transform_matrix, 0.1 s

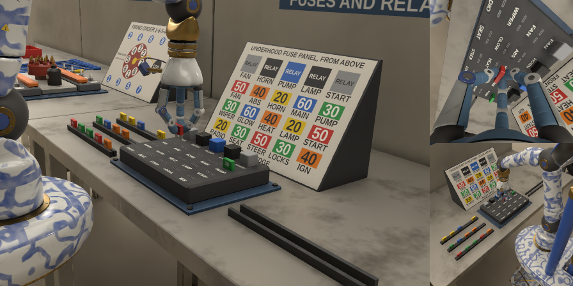R 422 -17 989, -2 0 -100, 100 -1 -2, 4, tips 0 -13 146, 6 6 143, -6 6 144. Base. Camera -113 -846 1258, 58 76 -29, 80 -60 3
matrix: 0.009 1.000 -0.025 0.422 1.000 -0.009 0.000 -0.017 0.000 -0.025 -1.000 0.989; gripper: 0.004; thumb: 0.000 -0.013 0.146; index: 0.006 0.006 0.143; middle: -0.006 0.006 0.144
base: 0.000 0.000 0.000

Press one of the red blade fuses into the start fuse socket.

matrix: 0.009 0.999 -0.034 0.420 1.000 -0.009 -0.008 -0.072 -0.008 -0.034 -0.999 0.989; gripper: 0.000; thumb: 0.000 0.002 0.138; index: -0.007 -0.004 0.134; middle: 0.007 -0.004 0.134
